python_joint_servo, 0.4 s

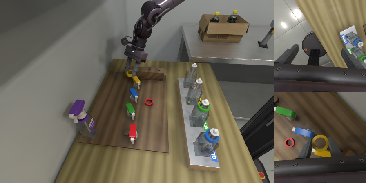R joints 68 107 -98 80 -36 19 -104, 330 -699 137, 42 -3 -91, -7 -100 0, 40. L joints 146 -8 -135 98 -28 48 -159, 441 -51 326, 0 0 -100, 0 -100 0, 110. Torso joints 862. Base. Camera 723 -284 562, -52 -49 -70, -67 74 -2
right.servo_j([1.179, 1.864, -1.717, 1.396, -0.632, 0.323, -1.817])
right.gripper.move(0.040)
left.servo_j([2.550, -0.138, -2.356, 1.719, -0.488, 0.838, -2.775])
left.gripper.move(0.110)
torso.move(0.862)
base.move(0.000, 0.000, 0.000)

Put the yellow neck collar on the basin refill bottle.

right.servo_j([1.166, 2.059, -1.594, 1.711, -0.769, 0.343, -2.024])
right.gripper.move(0.032)
left.servo_j([2.548, -0.139, -2.356, 1.719, -0.487, 0.835, -2.775])
torso.move(0.863)
